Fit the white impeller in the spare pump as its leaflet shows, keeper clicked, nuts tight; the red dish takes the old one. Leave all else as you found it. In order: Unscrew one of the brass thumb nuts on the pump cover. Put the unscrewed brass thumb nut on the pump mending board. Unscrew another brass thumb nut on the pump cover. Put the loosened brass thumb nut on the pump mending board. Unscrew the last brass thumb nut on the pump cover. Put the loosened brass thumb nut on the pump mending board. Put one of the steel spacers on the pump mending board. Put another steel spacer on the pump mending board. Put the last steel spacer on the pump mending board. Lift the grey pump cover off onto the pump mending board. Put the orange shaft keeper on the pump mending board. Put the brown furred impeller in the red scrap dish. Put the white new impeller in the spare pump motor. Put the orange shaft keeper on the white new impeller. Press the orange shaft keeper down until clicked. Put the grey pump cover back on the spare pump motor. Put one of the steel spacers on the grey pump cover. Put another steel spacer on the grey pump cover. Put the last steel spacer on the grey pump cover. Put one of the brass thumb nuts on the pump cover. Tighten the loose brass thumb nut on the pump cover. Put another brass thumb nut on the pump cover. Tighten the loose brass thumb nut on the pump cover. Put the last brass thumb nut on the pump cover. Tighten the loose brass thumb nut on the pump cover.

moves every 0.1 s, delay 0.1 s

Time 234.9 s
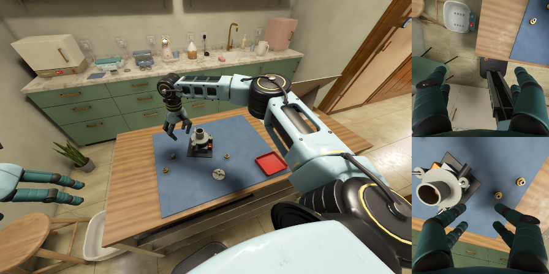C547 R475607364500600501422500438047t519468631i519532631m481531631r481468631e544545330 L417572272500600500588500547112t519566631i519434631m481434631r481566631e380530206 E472547

R551490523
R538499516
R524504511500501499500
R512506506
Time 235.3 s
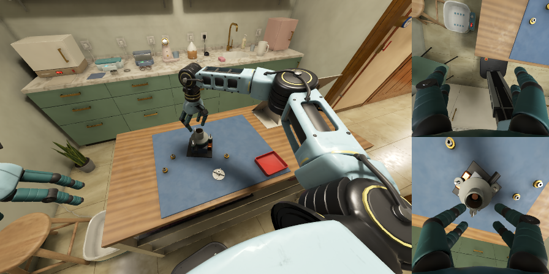C547 R488605371499600500420500440047t519468631i519532631m481531631r481468631e554544330 L417572272500600500588500547112t519566631i519434631m481434631r481566631e379530206 E472547

R505505503
R502503501
hold
hold
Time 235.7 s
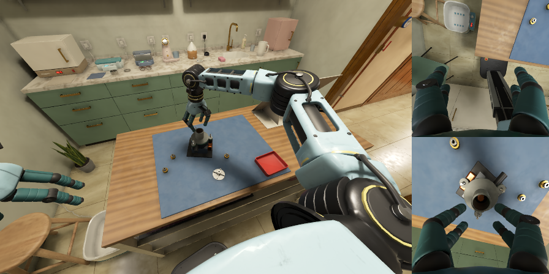C547 R490606372500600500420500441047t519468631i519532631m481531631r481468631e554544330 L417572272500600500588500547112t519566631i519434631m481434631r481566631e380530206 E472547

R500500499
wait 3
R501505498
R501511497499501500500
R501518497
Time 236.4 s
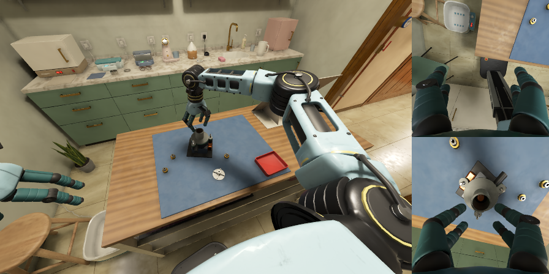C547 R489607371500600500420500441047t519468631i519532631m481531631r481468631e554545330 L417572272500600500588500547112t519566631i519434631m481434631r481566631e380530206 E472547

R501522497
R501519498
R500513499
hold
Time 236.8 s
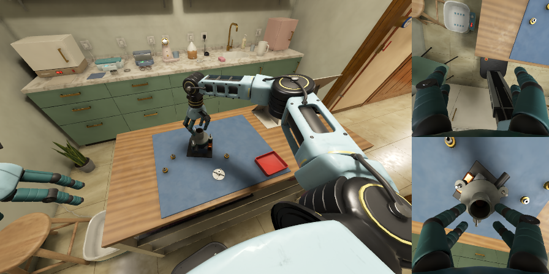C547 R490614371500600499419500441047t519468631i519532631m481531631r481468631e554548331 L417572272500600500588500547112t519566631i519434631m481434631r481566631e380530206 E472547

hold
R501500499
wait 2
R501499499500499500500t500505500i500495500m500495500r500505500
hold
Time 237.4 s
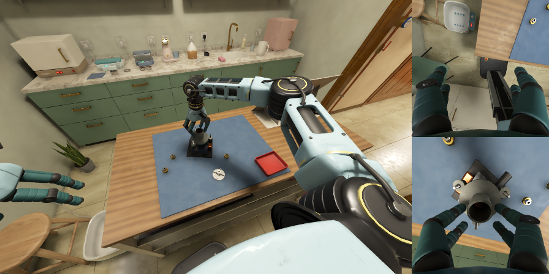C547 R489615371500600500419500441047t519469631i519532631m481531631r481468631e554548331 L417572272500600500588500547112t519566631i519434631m481434631r481566631e380530206 E472547

Rt500505500m500495500
Rt500505500i500495500m500495500r500505500
Rt500505500i500495500m500495500r500505500
Rt500501500i500499500m500499500r500501500
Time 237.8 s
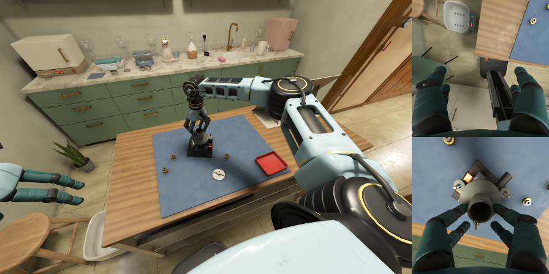C547 R489615371500600499420500441037t519474631i519527631m481526631r481474631e554548331 L417572272500600500588500547112t519566631i519434631m481434631r481566631e380530206 E472547

Rt500511496i500482495m500484495r500516495
Rt500522491i500467486m500470486r500530487
Rt500527488i500460480m500464481r500536481
Rt500523491i500464483m500478488r500522488
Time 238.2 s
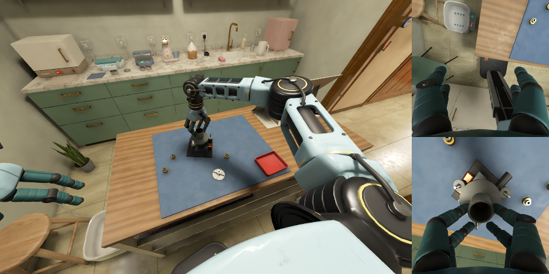C547 R489615371500600499420500441033t519476630i519526631m481507625r481493625e554548331 L417572272500600500588500547112t519566631i519434631m481434631r481566631e380530206 E472547

R501496499t500521493i500467487m500490496r500510496
R501492499t500517495i500473490m500496499r500504499
R500487499t500514497i500477493m500499501r500501501
R500485499t500511498i500481495m500502502r500498502
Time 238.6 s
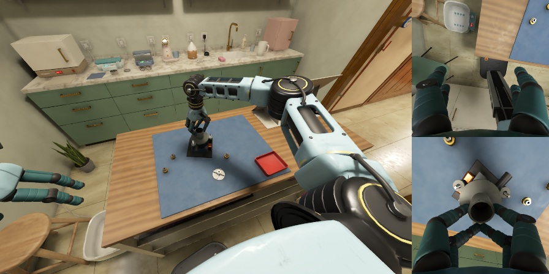C547 R490613371500600499420500441033t519477630i519526631m481506625r481494625e554547330 L417572272500600500588500547112t519566631i519434631m481434631r481566631e380530206 E472547

R500484499500501500500t500509498i500485496m500505502r500495502
R501484499t500507499i500488497m500508503r500492503
R501484499t500506499i500490498m500509503r500491503
R501485499t500505499i500492498m500508502r500492502
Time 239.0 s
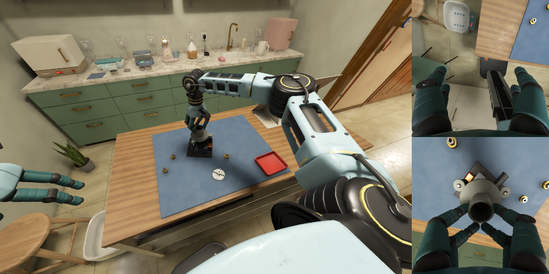C547 R489609371500600500419500441035t519475631i519526631m481511628r481488628e554545330 L417572272500600500588500547112t519566631i519434631m481434631r481566631e380530206 E472547

R501488499t500504499i500493499m500506502r500493502
R501492499i500494499m500505501
R500495499t500506499i500490498m500500501r500499500
Rt500509498i500486496m500495498r500505498
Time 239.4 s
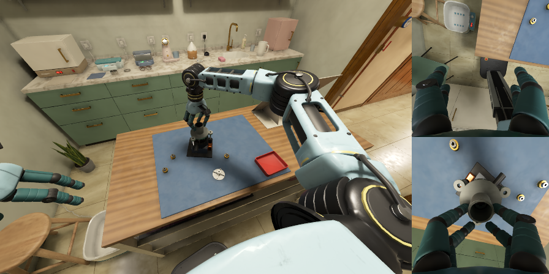C547 R490605371500600499419500441036t519475631i519527632m481518630r481481630e554544330 L417572272500600500588500547112t519566631i519434631m481434631r481566631e380530206 E472547

Rt500510497i500484495m500492497r500508497
Ri500485496m500494498r500506498
Rt500508498i500487497m500499500r500502500
Rt500507498i500489497m500502501r500498501
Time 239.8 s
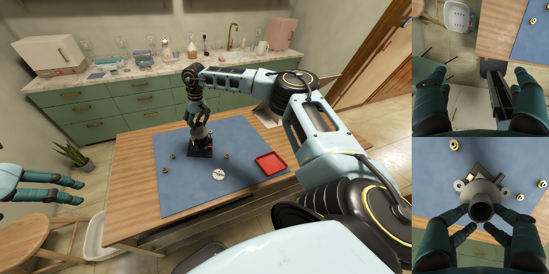C547 R489605371500600499419500441034t519476631i519526631m481512628r481487628e554544330 L417572272500600500588500547112t519566631i519434631m481434631r481566631e380530206 E472547

Rt500506499i500490498m500504502r500496502
Rt500505499i500491498m500505501r500495501
R503498500t500504499i500493498m500505501r500495501
R507495501m500504501
